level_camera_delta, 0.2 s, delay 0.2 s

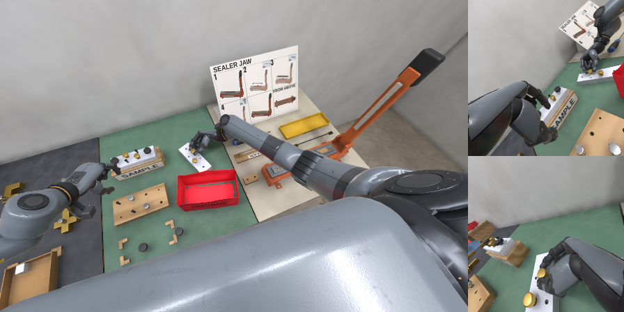R -177 675 414, -63 47 -62, -58 25 77, 6, tips 17 30 123, 25 61 125, 6 45 64, -14 43 56. L -396 543 219, 0 98 20, -2 20 -98, 24, tips 17 -19 124, 26 -74 125, 6 -44 75, -13 -40 66. Base. Camera 717, 0 87 50, 100 0 0

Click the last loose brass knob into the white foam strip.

R500500500500500500504t500497500i500503500m500500500r500500500 L500500500500500500501t500500500i500500500m500500500r500500500 B500500500
